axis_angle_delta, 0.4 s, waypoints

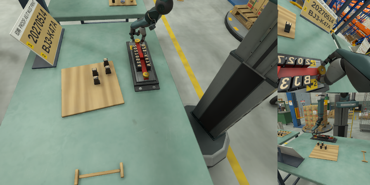R 352 -434 49, 0 0 -100, 54 -84 0, 19, tips 14 24 125, 17 72 126, 6 45 70. Base. Camera 717 200 555, -32 -51 -80, -88 48 4

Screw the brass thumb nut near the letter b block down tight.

position: 0.0 0.0 0.0; rotation: 0.62 -0.78 -0.07 0.1; gripper: 0.2; thumb: -1.4 1.3 -0.1; index: 1.4 -1.3 -0.1; middle: 0.0 0.0 -0.1
base: 0.0 0.0 0.0
